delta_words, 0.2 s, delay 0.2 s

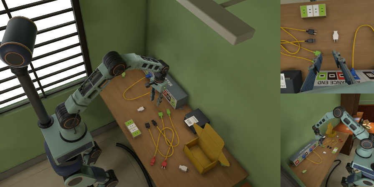R 117 1272 1016, -7 99 -8, -68 1 74, 44. Base. Camera 1378, 1 76 64, 100 -1 0

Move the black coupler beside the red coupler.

R left 3 down 11 near 96 tipnear 6 ccw 7 tipleft 4 B500500500
